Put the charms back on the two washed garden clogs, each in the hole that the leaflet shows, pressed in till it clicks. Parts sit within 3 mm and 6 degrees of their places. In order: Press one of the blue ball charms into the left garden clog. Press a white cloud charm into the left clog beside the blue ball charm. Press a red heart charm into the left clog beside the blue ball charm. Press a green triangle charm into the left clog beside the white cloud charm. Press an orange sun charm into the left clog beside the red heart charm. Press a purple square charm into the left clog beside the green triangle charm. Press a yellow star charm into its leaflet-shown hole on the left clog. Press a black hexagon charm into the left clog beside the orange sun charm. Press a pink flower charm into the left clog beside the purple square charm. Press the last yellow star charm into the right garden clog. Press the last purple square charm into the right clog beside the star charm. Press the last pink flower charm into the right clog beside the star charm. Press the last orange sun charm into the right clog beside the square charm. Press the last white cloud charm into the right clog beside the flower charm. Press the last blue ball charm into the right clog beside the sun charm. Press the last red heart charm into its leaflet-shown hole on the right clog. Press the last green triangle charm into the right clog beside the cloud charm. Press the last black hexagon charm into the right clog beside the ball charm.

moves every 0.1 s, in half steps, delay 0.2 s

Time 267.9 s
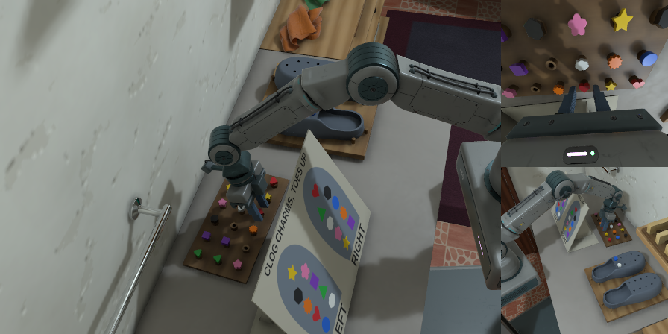C550 R481813470528596490535500594032e541711478

hold
hold
R500500500500500500497
hold
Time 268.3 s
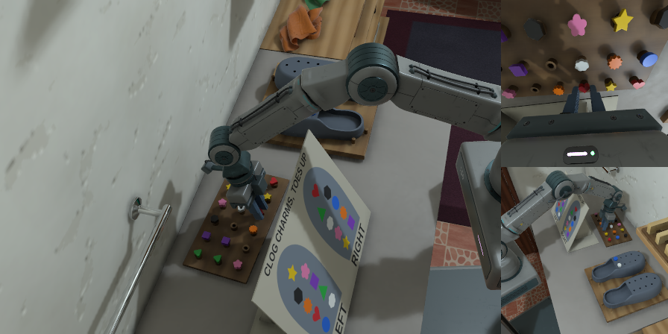C550 R481813470528596490535500594020e541711478

hold
R500496500
R500476500
R501458506
R509456537
R518468574e519474543
R524472597500498498500e521476554
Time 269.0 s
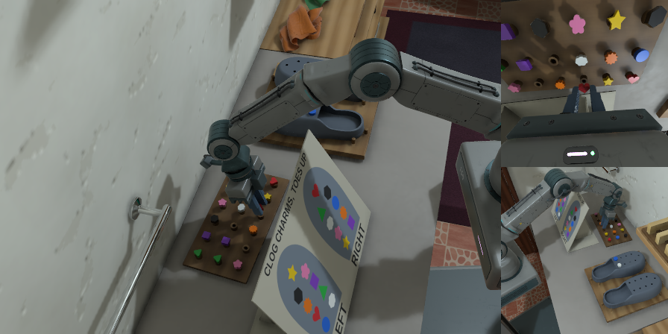C550 R481806473527596490535500594020e543707479

R530472600
R536470596500496500500
R542472595
R544472596500498500500
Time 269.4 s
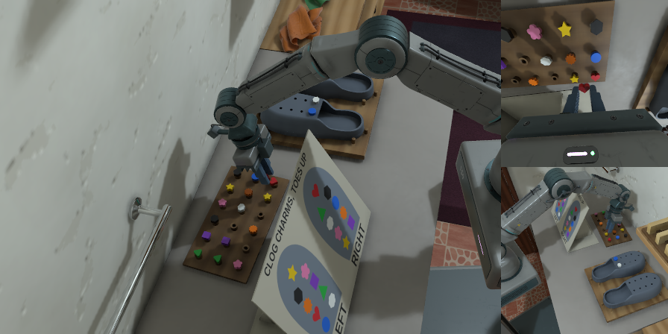C550 R487801493528596490533500594020e548701490

R546472596500498500500
R547472593
R549472593500496500500
R547474593
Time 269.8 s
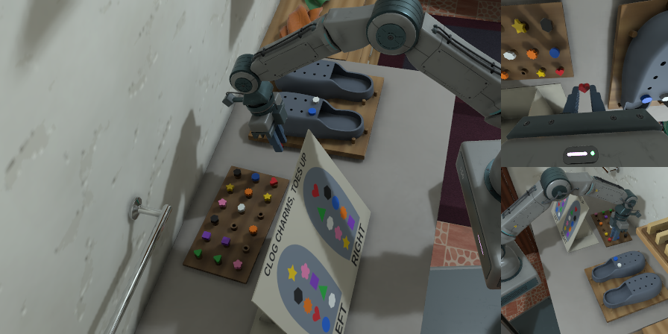C550 R497795513528596490532500595020e555694498

R545474592
R540478579501498498500
R530484563
R519492543500498500500
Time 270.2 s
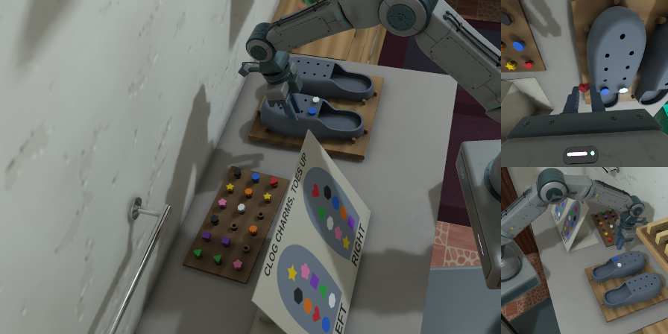C550 R506789532528596491530500595020e561691506

R511498528
R505500513
hold
hold
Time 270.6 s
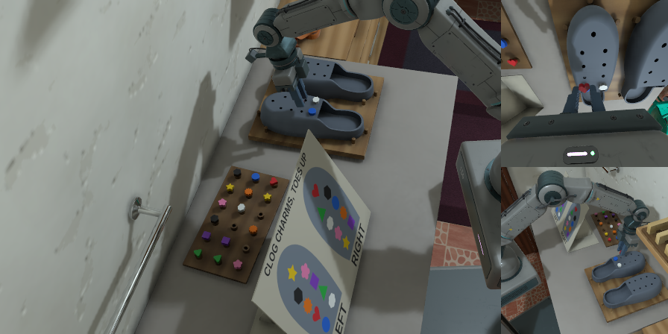C550 R509788539528596491529500596020e563691509

hold
R500518500
R500534500500500500490
R500538500500500500490
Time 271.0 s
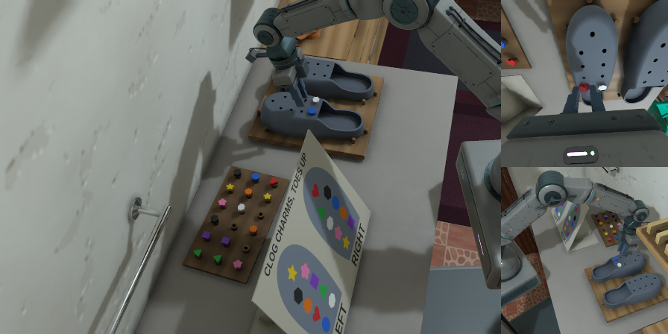C550 R509789539528596491529500596020e562692509

R500530500500500500490
R501528498
R500534498
R498530500
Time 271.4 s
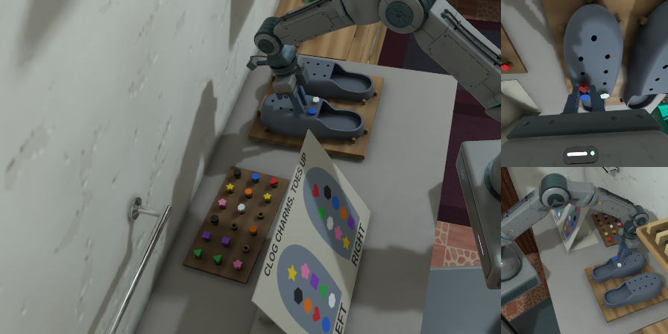C550 R509796539528595491529500596020e561695510

R500536500
hold
R500530500
R500512500
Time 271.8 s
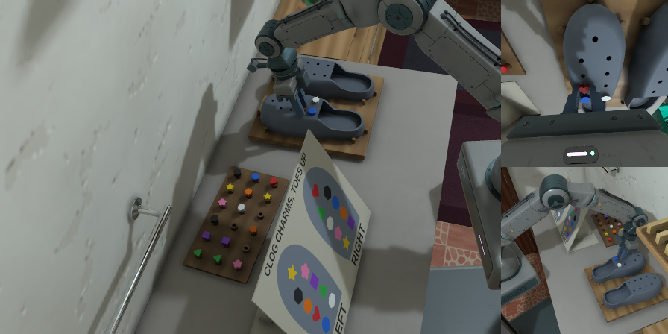C550 R509797539528596492529500596020e560695510

R500494500
R500492500
R502492500
hold
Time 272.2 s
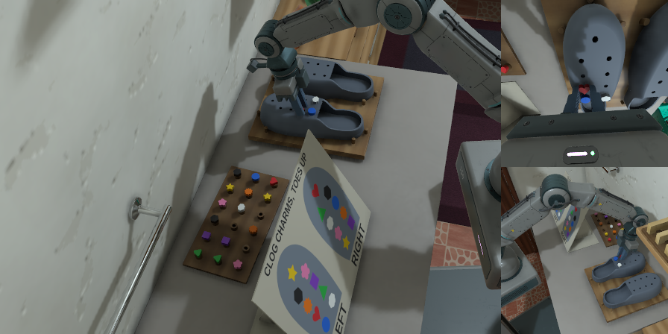C550 R509796539528596491529500596020e561695509

hold
R498500500
R498500500
R498502500
R498504500500500500513
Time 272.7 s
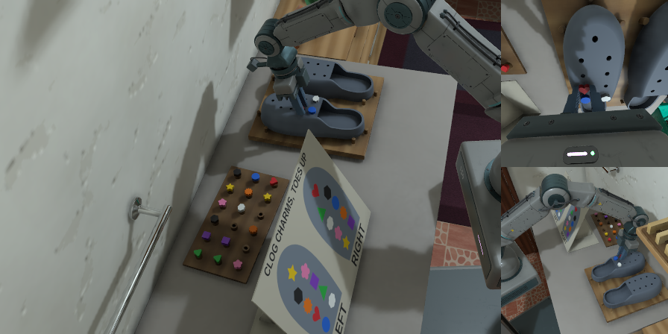C550 R509796539528595491529500596020e561695510

hold
hold
hold
R500498500
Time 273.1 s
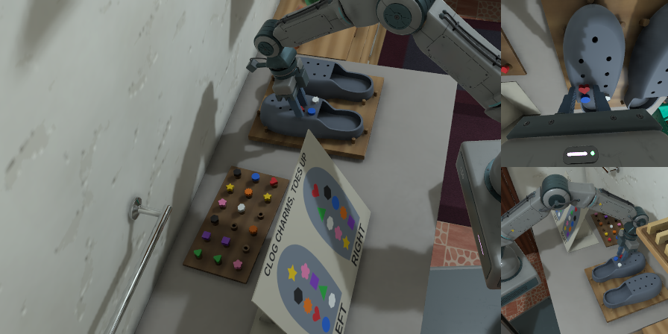C550 R509797539528596491529500596033e560695510

R500482500
R499468494
R481474463503500503500
R463490431503500505500
R449504409502502508500e485494464
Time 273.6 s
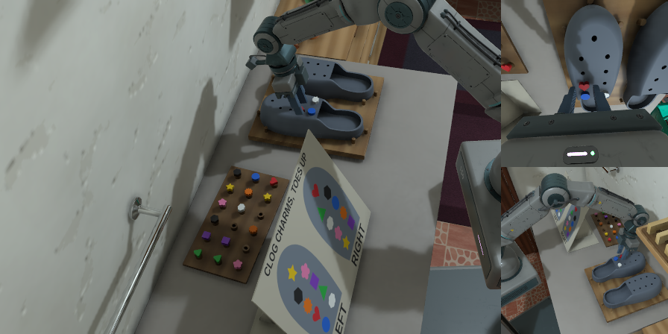C550 R508792538528596491529500596033e561693507

R444508406502502508500e481500463
R442510407502502508500e476506459
R442512405504502507500e473508457
R442514405504502507500e473512455
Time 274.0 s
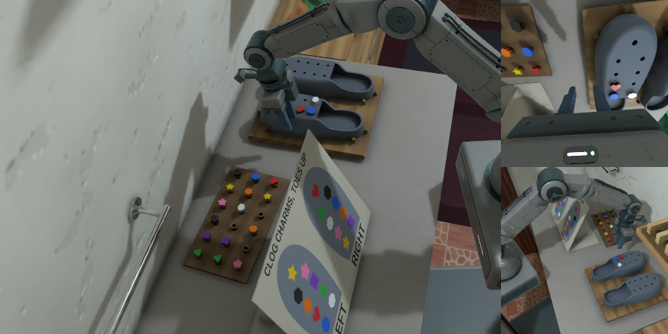C550 R498793520523597493530500595033e557692499

R442516407502502508500
R442518407502502508500
R442516407502502510500
R444518406502502510500
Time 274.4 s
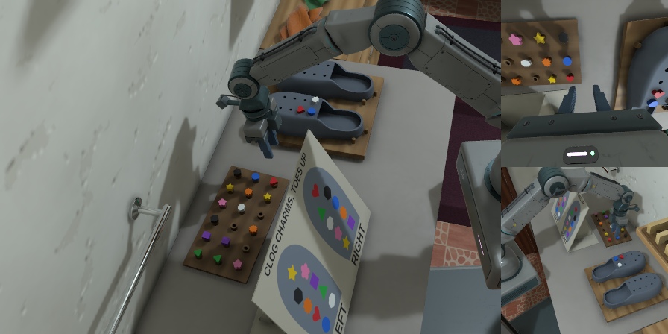C550 R485796500518598495532499595033e551696489

R444518406502502508500
R444518405502502508500
R446518404502502508500
R450518403502500510500
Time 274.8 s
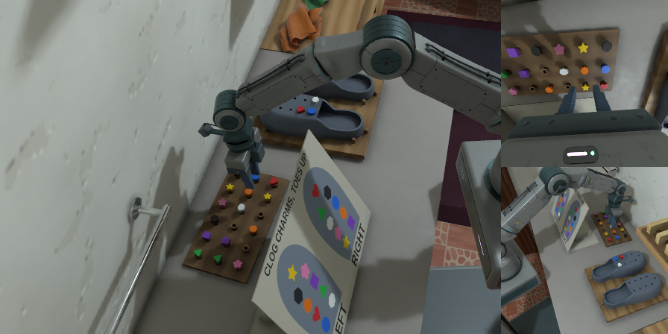C550 R473800480512599496533499594033e545702479

R452518403502500510500
R452518403502502508500
R454518404502502508500
R463516416502502508500
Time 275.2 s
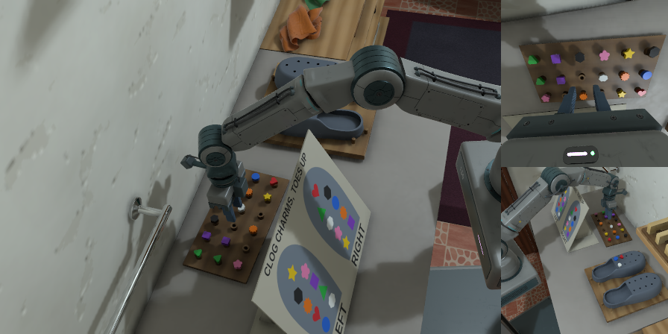C550 R463804459506600498534500594033e540711466

R473510432502502508500
R483506455501502506500
R489504472501500504500
R495502487
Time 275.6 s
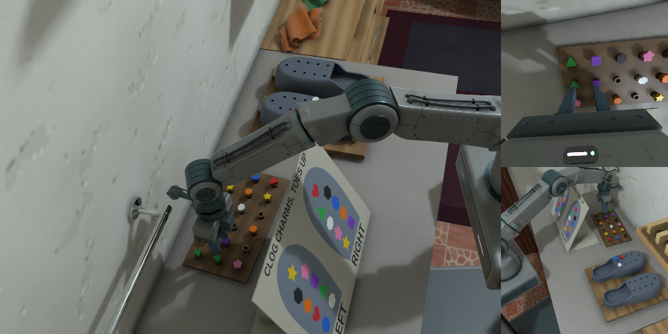C550 R456807442501600500535500594033e537718457

hold
hold
R500520500
R500538500
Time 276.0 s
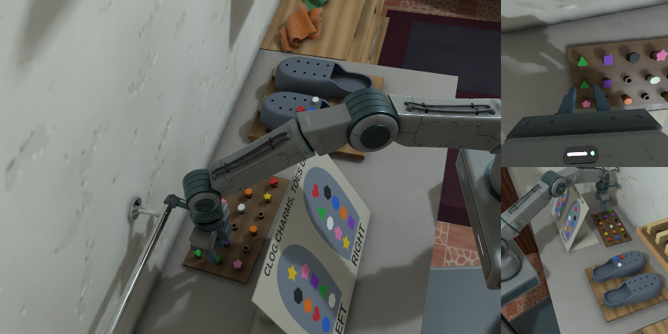C550 R455807440500600500535500594033e537719456

R500538500
R500522500
R500508500
hold
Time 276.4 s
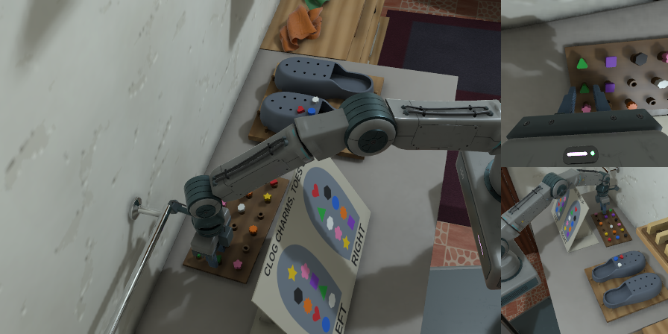C550 R455813440500600500535500594033e536723456

hold
R500500500500500500484
hold
hold
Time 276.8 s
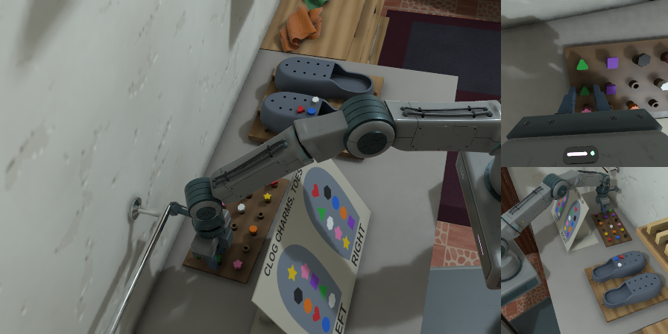C550 R455814440500600500535500594031e536723456

R500500500500500500497
R500496500
R502478500
R504458507
R509458539
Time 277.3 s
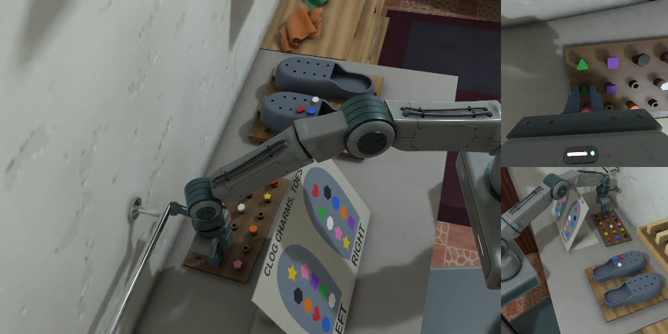C550 R455812440500600500535500594018e536722456

R516472576
R524482601500498498500
R530480606
R533478603500498500500
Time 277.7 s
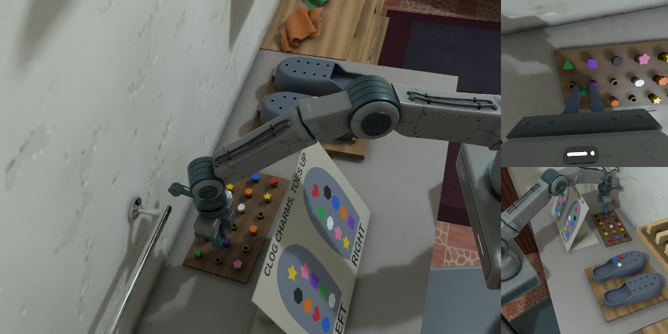C550 R458806453500600500535500594018e539712463

R537480602
R541480601500498500500e529454561
R545480600e531456560
R547478600e534458556
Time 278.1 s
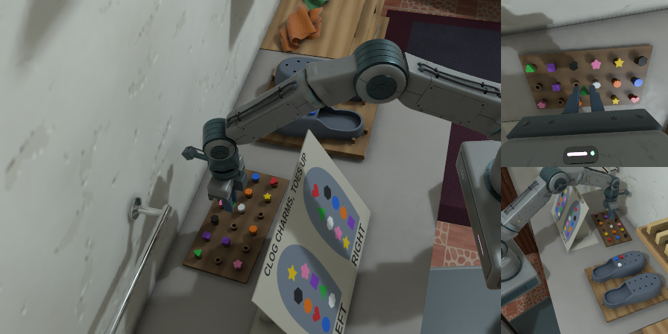C550 R465801475500600500533500594018e544702476

R548480597502498500500e535462551
R552480596e537464549
R554480596500498500500
R556480594
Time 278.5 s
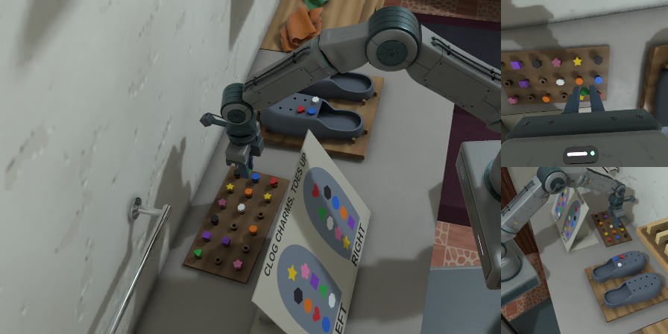C550 R475797495500600500532500595018e552693487

R558482593
R559484593
R561484592500498498500
R561484590
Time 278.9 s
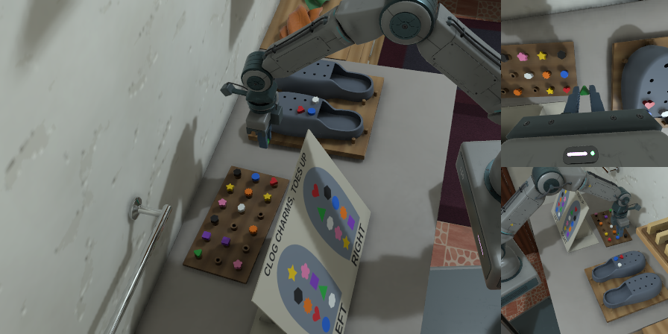C550 R487793515500600500532500595018e561687497

R561484590502498500500
R563486590502498500500
R564488585
R553492576
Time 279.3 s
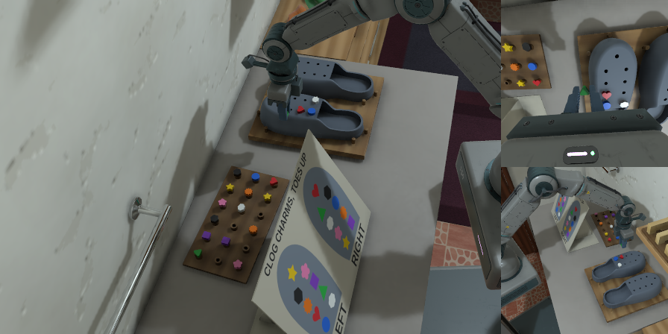C550 R500790534500600500530500595018e569683505

R543496559500498500500
R530500540
R518500524
R507500513
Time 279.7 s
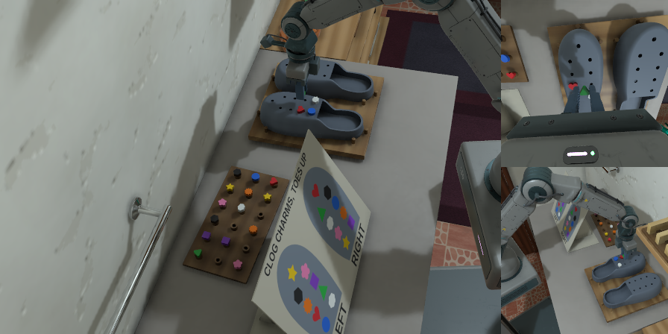C550 R510789548500600500529500596018e575682510

hold
hold
hold
R498510500
R496518501
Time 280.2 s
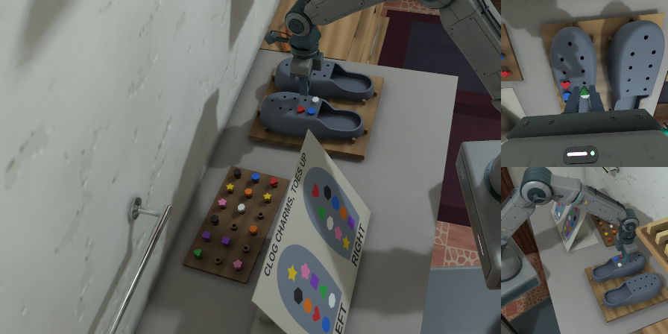C550 R511789549500600500529500596018e575682511

R498522500
R500522500500500500491
R500522500500500500491
R500524500500500500491
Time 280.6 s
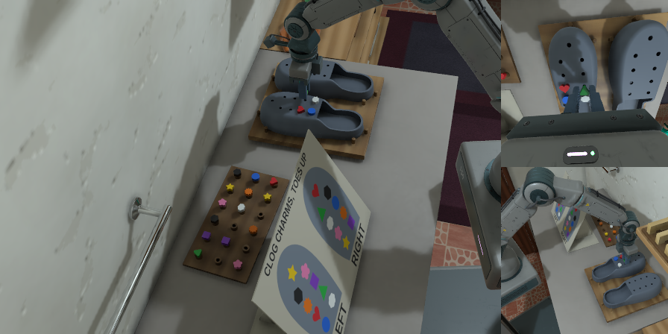C550 R511793549500600500529500596018e573684512

R500528500
R500532500
R498530500
R500534500
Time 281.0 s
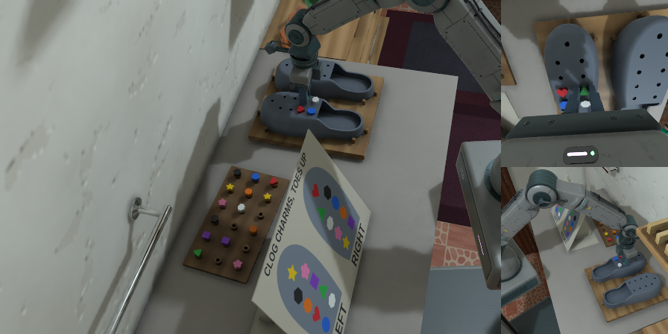C550 R511797549500600500529500596018e572686513

hold
R500530500
R500512500
R500494500
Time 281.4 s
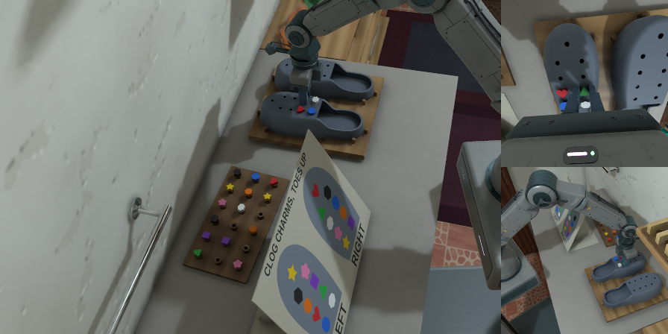C550 R511797549500600500529500596018e572686513

R500490500
hold
hold
hold
